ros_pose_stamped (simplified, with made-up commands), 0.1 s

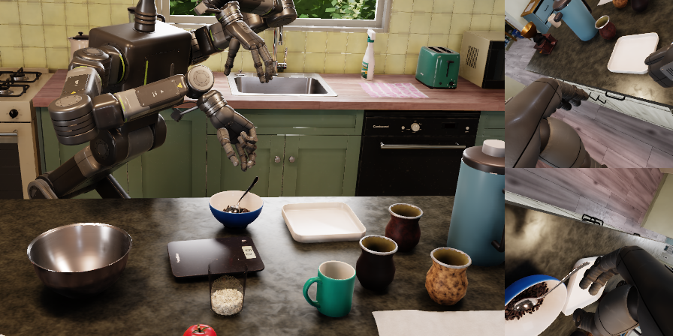R 556 -223 126, 65 -47 -60, 20 86 -46, 25, tips 15 27 124, 24 67 125, 6 67 125, -10 40 66, -22 39 59. L 435 -34 291, 0 0 -100, -100 0 0, 96, tips 15 12 123, 21 -106 124, 4 -106 125, -13 -107 122, -28 -104 102. Camera 1307 -1359 650, -50 79 -37, 84 55 4
right_pose: {position: {x: 0.5556, y: -0.2226, z: 0.1262}, orientation: {x: 0.005, y: 0.894, z: -0.260, w: 0.365}}
right_gripper: {position: 0.0249}
right_thumb: {thumb_x: 0.0153, thumb_y: 0.0270, thumb_z: 0.1244}
right_index: {index_x: 0.0236, index_y: 0.0668, index_z: 0.1249}
right_middle: {middle_x: 0.0063, middle_y: 0.0670, middle_z: 0.1251}
right_ring: {ring_x: -0.0100, ring_y: 0.0404, ring_z: 0.0658}
right_little: {little_x: -0.0217, little_y: 0.0385, little_z: 0.0595}
left_pose: {position: {x: 0.4355, y: -0.0339, z: 0.2910}, orientation: {x: -0.707, y: 0.707, z: 0.001, w: 0.000}}
left_gripper: {position: 0.0960}
left_thumb: {thumb_x: 0.0150, thumb_y: 0.0120, thumb_z: 0.1231}
left_index: {index_x: 0.0211, index_y: -0.1056, index_z: 0.1242}
left_middle: {middle_x: 0.0040, middle_y: -0.1062, middle_z: 0.1253}
left_ring: {ring_x: -0.0126, ring_y: -0.1069, ring_z: 0.1215}
left_little: {little_x: -0.0281, little_y: -0.1044, little_z: 0.1022}

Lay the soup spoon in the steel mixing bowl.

right_pose: {position: {x: 0.5522, y: -0.2185, z: 0.1208}, orientation: {x: -0.099, y: 0.855, z: -0.290, w: 0.419}}
right_gripper: {position: 0.0262}
right_thumb: {thumb_x: 0.0155, thumb_y: 0.0263, thumb_z: 0.1245}
right_index: {index_x: 0.0236, index_y: 0.0673, index_z: 0.1250}
right_middle: {middle_x: 0.0063, middle_y: 0.0670, middle_z: 0.1248}
right_ring: {ring_x: -0.0101, ring_y: 0.0407, ring_z: 0.0661}
right_little: {little_x: -0.0214, little_y: 0.0384, little_z: 0.0595}
left_pose: {position: {x: 0.4354, y: -0.0338, z: 0.2910}, orientation: {x: -0.707, y: 0.707, z: 0.002, w: 0.000}}
